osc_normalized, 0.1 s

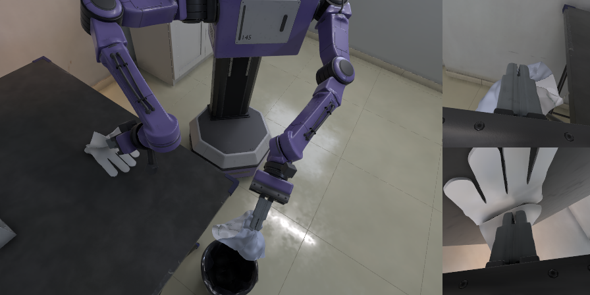R 438 -512 762, -38 -71 -59, 68 -65 34, 3. L 734 -171 776, 78 -55 -31, -57 -82 0, 2. Camera 884 -335 1342, -55 18 -82, 19 98 9

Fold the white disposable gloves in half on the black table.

[-0.002, -0.003, 0.076, 0.019, -0.029, 0.057, 0.92, 0.000, 0.000, 0.000, 0.000, 0.000, 0.000, 0.93]
